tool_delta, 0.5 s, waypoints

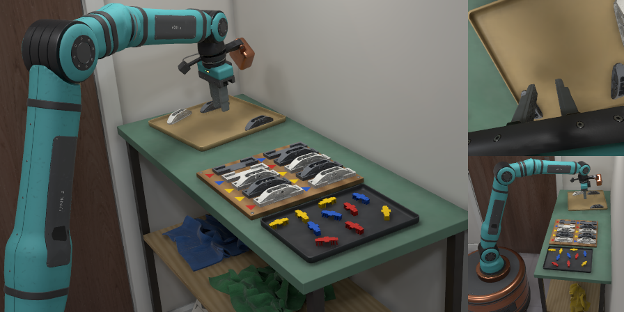R -95 685 1899, 5 100 8, -55 -4 83, 31. Camera 761, -4 40 91, 100 9 0

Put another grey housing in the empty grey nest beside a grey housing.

R439644529497509496500
